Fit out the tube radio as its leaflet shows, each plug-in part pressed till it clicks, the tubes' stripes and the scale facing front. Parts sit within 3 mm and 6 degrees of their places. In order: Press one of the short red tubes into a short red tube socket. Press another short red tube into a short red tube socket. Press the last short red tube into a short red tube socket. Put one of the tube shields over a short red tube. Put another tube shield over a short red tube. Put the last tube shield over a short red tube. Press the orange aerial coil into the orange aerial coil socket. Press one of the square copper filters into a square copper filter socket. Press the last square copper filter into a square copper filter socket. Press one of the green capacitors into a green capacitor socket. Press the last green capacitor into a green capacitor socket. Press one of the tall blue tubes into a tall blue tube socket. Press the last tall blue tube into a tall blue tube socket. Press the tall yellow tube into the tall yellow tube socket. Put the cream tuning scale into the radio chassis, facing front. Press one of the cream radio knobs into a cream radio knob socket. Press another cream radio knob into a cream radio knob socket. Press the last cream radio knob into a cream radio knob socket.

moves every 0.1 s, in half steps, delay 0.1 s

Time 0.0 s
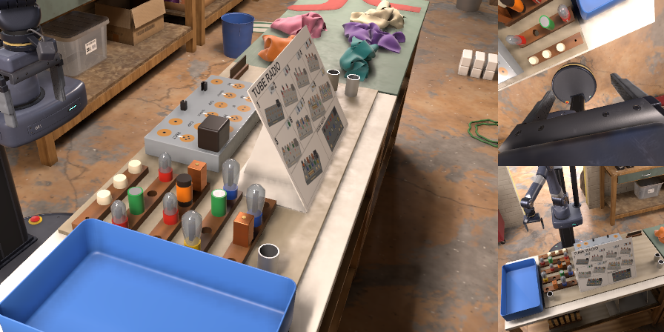C535 R405626473500600499454500411110e365534541

hold
B501503500
B502512500
B504525500
B506536500
B508546500
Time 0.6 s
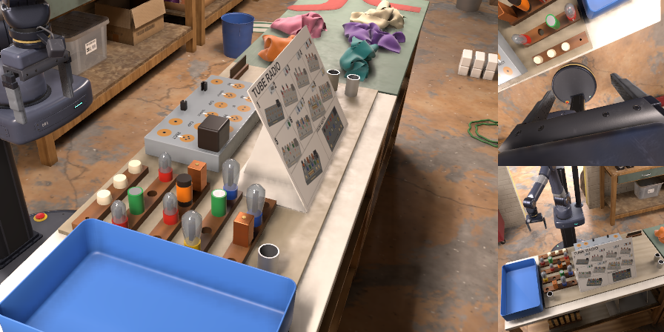C535 R412626483501600499455500411110e371534549

B510553500
B511559500
B511562500
B511563500
B511561500
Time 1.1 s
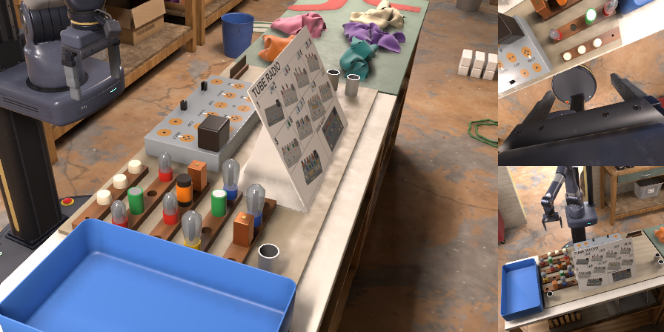C535 R431626507501600499454500411110e391534575

B510556500
B509549500
B507540500
R498500498 B505529500
B503517500
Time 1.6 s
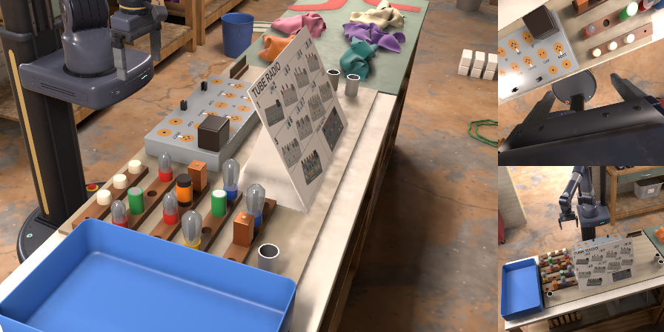C535 R446626527500600499455499411110e406534595

hold
hold
R514494500500506500500 B500500500
R534488504498514500500
R544488503494524499500
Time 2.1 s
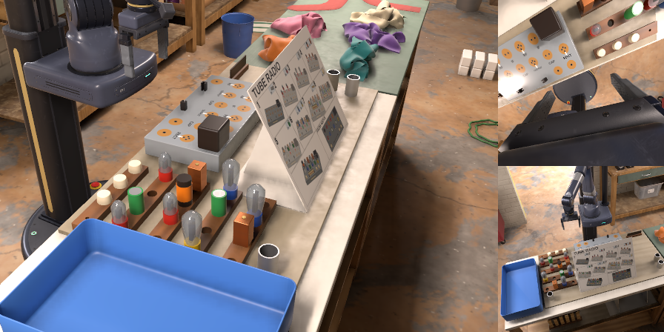C535 R452625529500600498448499415110e408534596

R542488501494532497500
R540488501494534497500
R540486503494534497500
R540486503494534495500
R540486501494536495500
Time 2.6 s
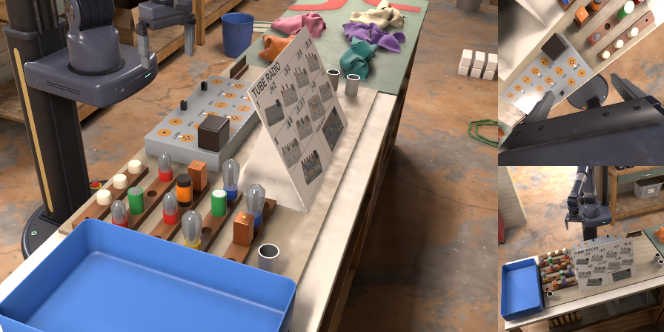C535 R462622529502600493426496433110e411535596

R540488501494536495500
R542488501493534495500
R540488503493534495500
R542486503495536493500
R540486503495536493500
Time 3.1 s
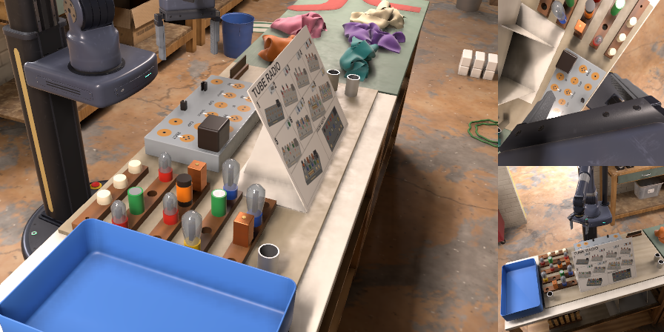C535 R474618530503599487407498462110e415535596

R540486501495534493500
R540488501495534493500
R540488501495534491500
R540486501495534491500
R540486503495534491500
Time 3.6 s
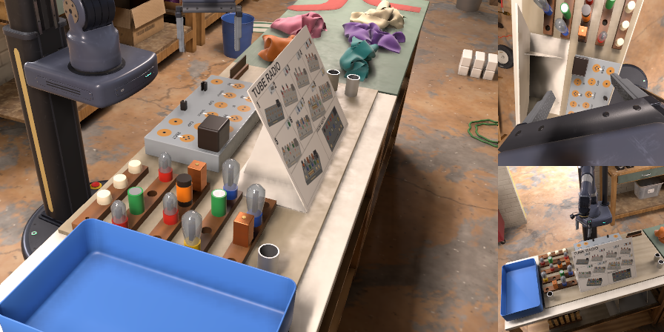C535 R486615530504598480400504498110e420537595

R540486503495534491500
R540486501495534491500
R540488501495534491500
R540488503495534489500
R540486503495534489500
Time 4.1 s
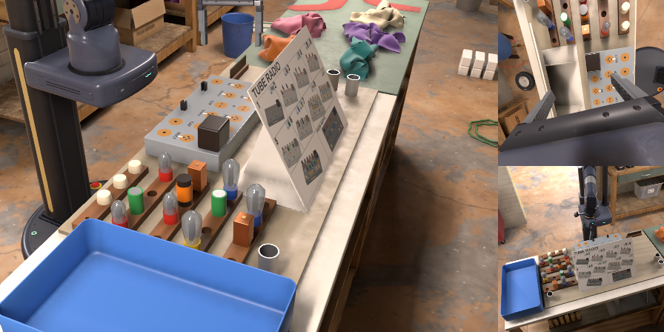C535 R497612531505597475404512527110e426539594

R540486501495534489500
R540486501495532489500
R538486502495532487500
R540486503495534487500
R540486501495534487500
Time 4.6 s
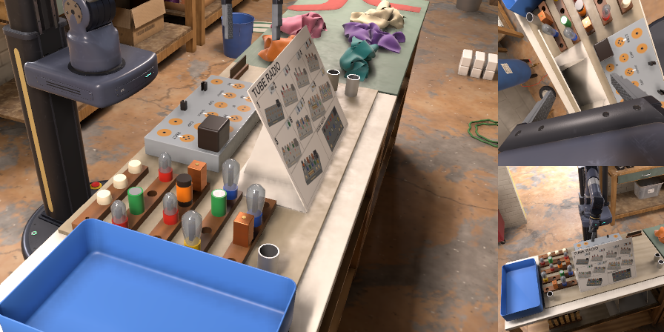C535 R509608531506595469422524558110e432542594

R540486501495532487500
R538486502495532487500
R540486503496532485500
R540486501496532485500
R538486500496532485500
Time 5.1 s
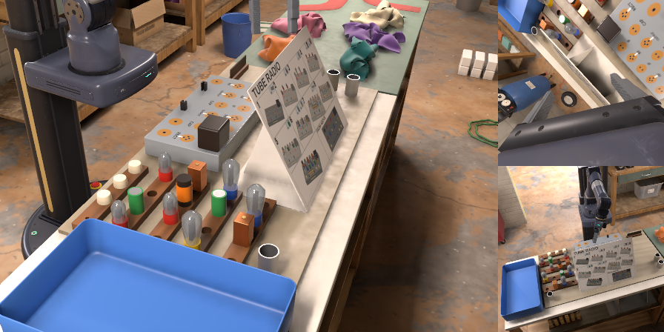C535 R521604532508593464447535577110e440547593

R540486501496532485500
R540484503496532485500
R540486503496530485500
R544484501497520490500
R544484503498508496500
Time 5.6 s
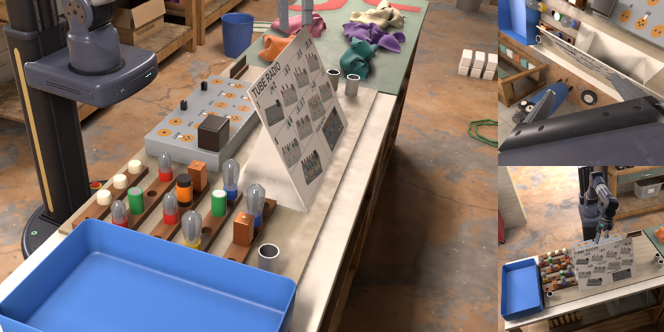C535 R532601532509591459471542586110e450554592

R530490501500502498500
R514494502
R502496500500500500500
hold
hold
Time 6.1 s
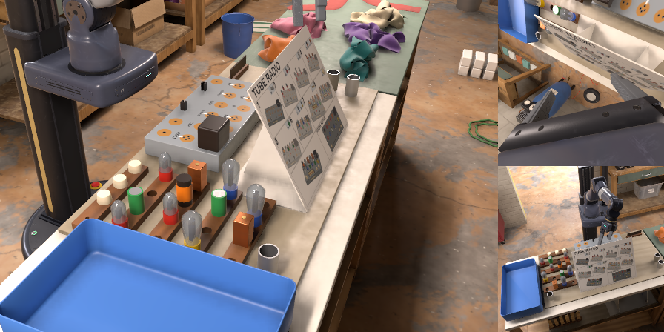C535 R536599533509591459472542586110e454558591

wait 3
R496498500
hold
R496496502
hold
hold
R483502486500494502460
R469506472501488506460
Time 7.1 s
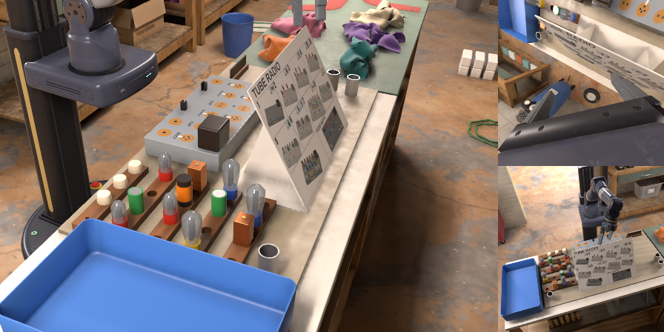C535 R536599532509591459471542586110e453557591

R464506466503478510460
R466508466505470513460
R465508468504466515460
R463508470502466514460
R463508468502466514500
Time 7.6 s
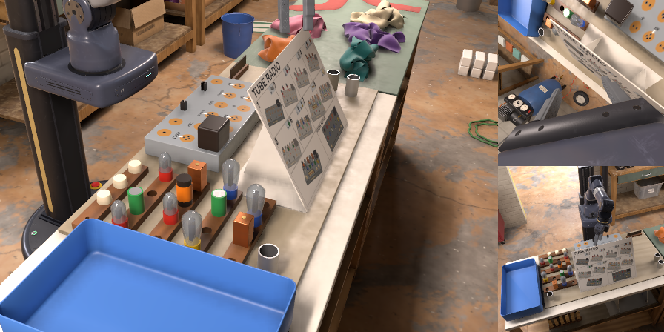C535 R527602523508593463446535577070e448555586

R465506468504466515500
R465508468504464515500
R463508470505464513500
R463508470505466513500
R465506468505466513500
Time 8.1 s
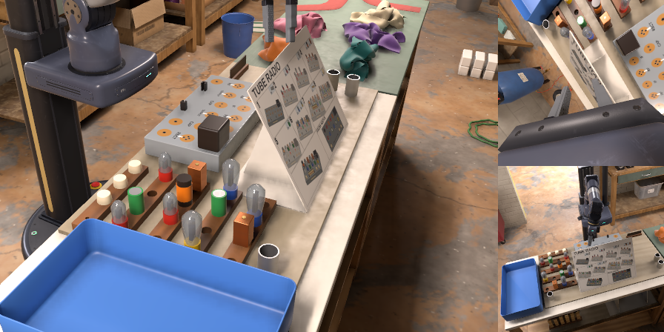C535 R517605513507595469418523553043e444554581

R465508468505464511500
R465508470505464511500
R465508470505466511500
R465508468503466510500
R465506468503464510500
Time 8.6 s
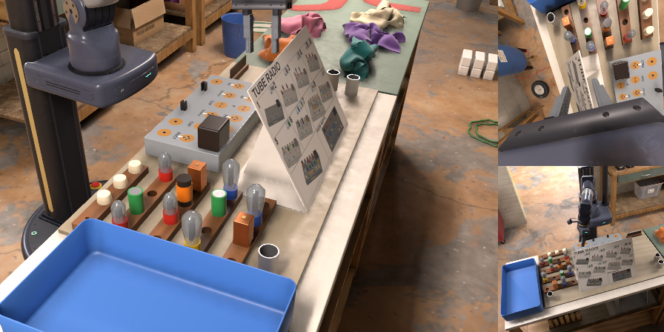C535 R509607505506597475404513526043e441555576

R463506470505464511500
R465508470505464509500
R465508468505464509500
R465508470505464509500
R465508470505464509500
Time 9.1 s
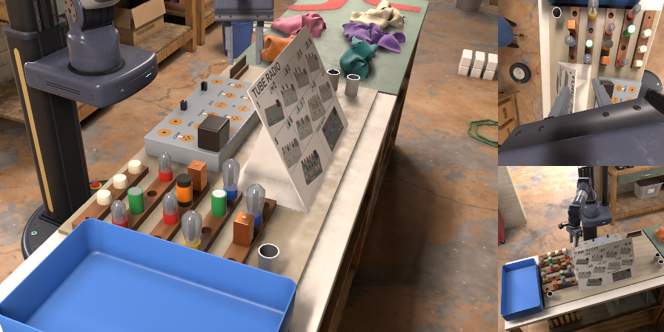C535 R499610496504598481401502489043e439558569

R465506468505464507500
R465508470505464507500
R465506470503464506500
R465506470505464507500
R465510470506464505500
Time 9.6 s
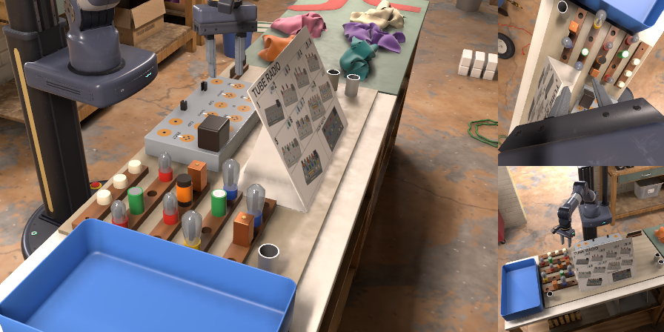C535 R491612487503599486409497458043e437563561

R465512468506464505500
R465512468506462505500
R467516470506462505500
R465520470506464505500
R465524470506464503500
